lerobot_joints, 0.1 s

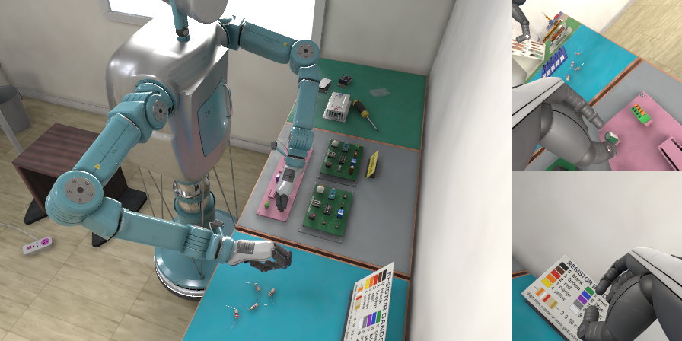R joints 22 94 -53 116 -60 -26 143, 482 -410 160, 61 10 -79, 78 14 61, 10, tips 17 29 107, 18 65 108, 6 43 74. L joints 88 5 -118 84 98 -22 -18, 403 -106 29, 0 -4 -100, 0 100 -4, 13, tips 16 -27 125, 16 -66 126, 6 -43 74. Torso joints 330. Base. Camera 594 -904 1020, -23 66 -72, 94 33 0
{"right_j1.pos": 22.1, "right_j2.pos": 93.9, "right_j3.pos": -53.3, "right_j4.pos": 116.3, "right_j5.pos": -59.6, "right_j6.pos": -26.1, "right_j7.pos": 142.8, "right_grip.pos": 11, "right_thumb_x.pos": 17.4, "right_thumb_y.pos": 29.1, "right_thumb_z.pos": 106.9, "right_index_x.pos": 17.8, "right_index_y.pos": 65.0, "right_index_z.pos": 107.9, "right_middle_x.pos": 6.3, "right_middle_y.pos": 43.5, "right_middle_z.pos": 74.3, "left_j1.pos": 88.5, "left_j2.pos": 4.9, "left_j3.pos": -118.4, "left_j4.pos": 83.8, "left_j5.pos": 97.6, "left_j6.pos": -22.0, "left_j7.pos": -18.2, "left_grip.pos": 14, "left_thumb_x.pos": 15.6, "left_thumb_y.pos": -26.8, "left_thumb_z.pos": 124.5, "left_index_x.pos": 15.5, "left_index_y.pos": -66.2, "left_index_z.pos": 125.6, "left_middle_x.pos": 6.4, "left_middle_y.pos": -43.4, "left_middle_z.pos": 74.2, "t1.pos": 330.0, "forward.pos": 0.0, "left.pos": 0.0, "turn_left.pos": 0.0}

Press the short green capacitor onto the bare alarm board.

{"right_j1.pos": 22.1, "right_j2.pos": 93.9, "right_j3.pos": -53.3, "right_j4.pos": 116.3, "right_j5.pos": -59.5, "right_j6.pos": -26.1, "right_j7.pos": 142.7, "right_grip.pos": 11, "right_thumb_x.pos": 17.4, "right_thumb_y.pos": 28.5, "right_thumb_z.pos": 106.8, "right_index_x.pos": 17.8, "right_index_y.pos": 64.8, "right_index_z.pos": 107.8, "right_middle_x.pos": 6.3, "right_middle_y.pos": 43.6, "right_middle_z.pos": 73.7, "left_j1.pos": 87.4, "left_j2.pos": 5.4, "left_j3.pos": -117.7, "left_j4.pos": 83.3, "left_j5.pos": 98.3, "left_j6.pos": -21.9, "left_j7.pos": -19.9, "left_grip.pos": 13, "left_thumb_x.pos": 15.6, "left_thumb_y.pos": -26.9, "left_thumb_z.pos": 124.6, "left_index_x.pos": 14.7, "left_index_y.pos": -66.4, "left_index_z.pos": 125.6, "left_middle_x.pos": 6.4, "left_middle_y.pos": -43.1, "left_middle_z.pos": 74.0, "t1.pos": 330.0, "forward.pos": -0.1, "left.pos": -0.3, "turn_left.pos": 0.0}
